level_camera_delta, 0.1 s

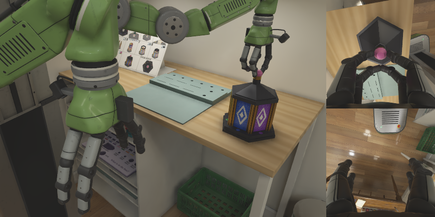R -88 276 319, 0 100 0, 45 0 89, 126, tips 18 -74 147, 18 74 147, -18 74 147, -18 -74 147. L 310 281 825, 0 100 1, -78 0 -63, 23, tips 19 19 146, 18 -20 146, -18 -4 140, -18 5 140. Base. Camera 501, 0 46 89, 100 -1 0

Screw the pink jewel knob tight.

R499500500500500500500 L499500500500500500485t499463479i500548468m500530479r500469479 B500500500
